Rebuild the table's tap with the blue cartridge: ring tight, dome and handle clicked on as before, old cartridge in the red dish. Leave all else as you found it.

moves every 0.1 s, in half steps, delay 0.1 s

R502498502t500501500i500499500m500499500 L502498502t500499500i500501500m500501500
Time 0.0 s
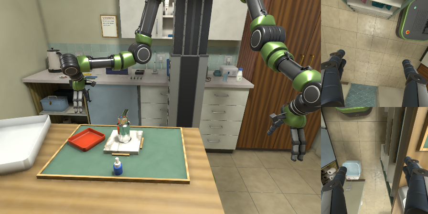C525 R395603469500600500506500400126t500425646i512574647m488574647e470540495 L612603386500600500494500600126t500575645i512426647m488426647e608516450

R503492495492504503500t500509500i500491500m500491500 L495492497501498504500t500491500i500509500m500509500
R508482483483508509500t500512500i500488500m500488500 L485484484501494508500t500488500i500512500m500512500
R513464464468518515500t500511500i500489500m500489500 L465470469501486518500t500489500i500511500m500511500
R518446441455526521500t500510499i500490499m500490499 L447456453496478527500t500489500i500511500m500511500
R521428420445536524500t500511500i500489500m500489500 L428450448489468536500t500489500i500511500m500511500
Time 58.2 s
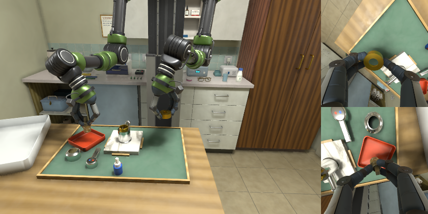C525 R424595405493600501401493514008t500489644i512513646m488515646e440540488 L502580400509599506422511438033t500525645i512475646m488475646e548540484

R500538502
R502526502
R502516502
hold
hold
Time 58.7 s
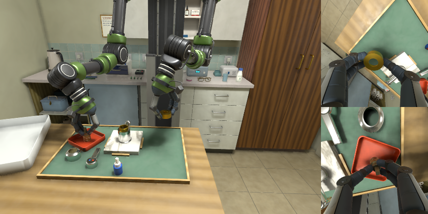C525 R423605405492600501401492514008t500489644i512513646m488515646e440540488 L502580400509599506422511438033t500525645i512475646m488475646e548540484

hold
Rt500511495i500491496m500490496
R500498502t500501500i500499500m500499500
Rt500499500i500502500m500501500
R500494502t500498500i500503500m500503500
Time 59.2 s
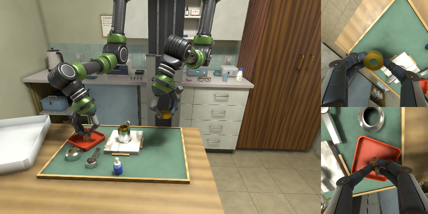C525 R423605405492600501401492514010t500487644i512514646m488516646e440540488 L502580400509599506422511438033t500525645i512475646m488475646e548540484

R502480502t500497500i500504500m500504500
R502460502t500490500i500508500m500508500
R504430501t500483501i500515500m500516500
R509408495500506500500i500513500m500511500
R530410471500522500500i500508500m500506500
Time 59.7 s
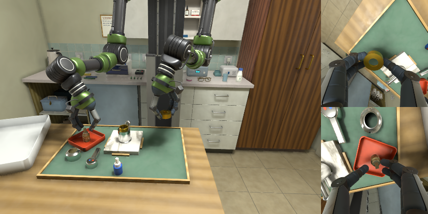C525 R423597405492600501401492514034t500475645i512525646m488527646e440540488 L502580400509599506422511438033t500525645i512475646m488475646e548540484

R553430446500540502500
R572460427500556502500
R581482417500562500500
R584494415500566500500
R584498415500566500500
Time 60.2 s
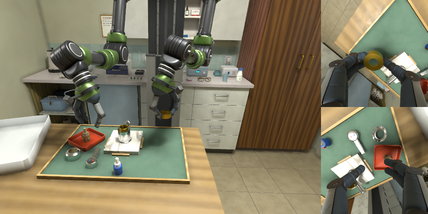C525 R435586392492600504411491546044t500469645i512530646m488531646e442539482 L502580400509599506422511438033t500525645i512475646m488475646e548540484

R584498415500566500500
R584498415498566500500
R584498413498566500500
R582504415498566502500
R575522422498560500500
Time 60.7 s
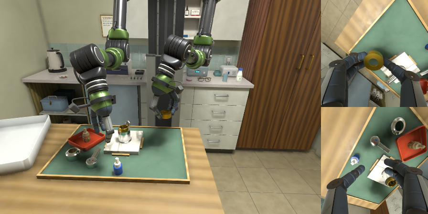C525 R453586372495600509444490582044t500469645i512530646m488531646e447534470 L502580400509599506422511438033t500525645i512475646m488475646e548540484

R563544436498550500500
R541556460498532500500
R520554483
R506536499498506500500
hold
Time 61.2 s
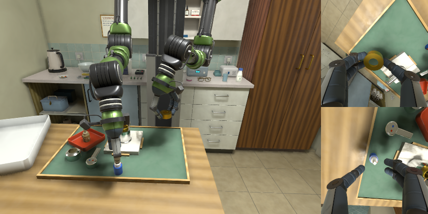C525 R463595361497599510469490594044t500469645i512530646m488531646e453528459 L502580400508599506422511438033t500525645i512475646m488475646e548540484

hold
hold
hold
R500512502t500504500i500496500m500496500
R498526502t500505500m500495500
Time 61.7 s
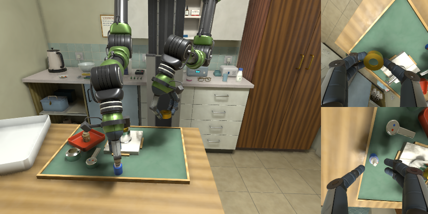C525 R463597362497600509469491595044t500469645i512530646m488531646e453528459 L502580400509599506422511438033t500525645i512475646m488475646e548540484

R498534502t500505500i500496500
R498534502500500500500t500505500i500496500m500495500
R499530504t500505500i500496500m500495500
R499526504t500505500i500496500
R500516502t500505500i500496500m500495500
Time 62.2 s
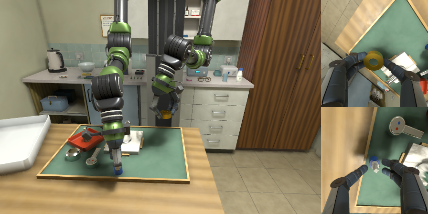C525 R463604362497600509469490595029t500477645i512524646m488523646e453527458 L502580400509599506422511438033t500525645i512475646m488475646e548540484

Rt500505500i500496500m500496500
Rt500505500i500496500m500496500
Rt500505500i500496500m500496500
R501498504t500505500i500496500m500496500
Rt500505500i500496500m500496500
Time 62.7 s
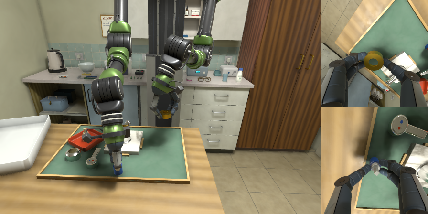C525 R463605362497600509469490595017t500484645i512518646m488518646e453526457 L502580400509599506422511438033t500525645i512475646m488475646e548540484

Rt500505500i500496500m500495500
R500496502t500500499i500496500m500501500
R500480502500494500500t500499500i500496501
R501458504500486500500t500503499i500501500m500498499
R500428514500468500500t500510497i500497498m500493498
